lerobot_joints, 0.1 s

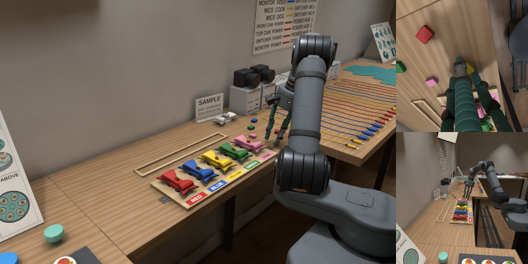R joints -14 74 32 82 -7 76 -21, 482 -293 883, 21 8 -97, -89 -40 -22, 37. Torso joints 632. Base. Camera -52 613 1383, 65 -63 -43, -69 -72 0
{"j1.pos": -13.9, "j2.pos": 73.5, "j3.pos": 32.3, "j4.pos": 81.8, "j5.pos": -7.1, "j6.pos": 75.9, "j7.pos": -20.8, "grip.pos": 29, "t1.pos": 632.1, "forward.pos": 0.0, "left.pos": 0.0, "turn_left.pos": 0.0}

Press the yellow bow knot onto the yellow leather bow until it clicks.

{"j1.pos": -14.0, "j2.pos": 73.4, "j3.pos": 32.3, "j4.pos": 81.7, "j5.pos": -7.0, "j6.pos": 75.8, "j7.pos": -20.6, "grip.pos": 20, "t1.pos": 632.1, "forward.pos": 0.0, "left.pos": 0.2, "turn_left.pos": 0.0}
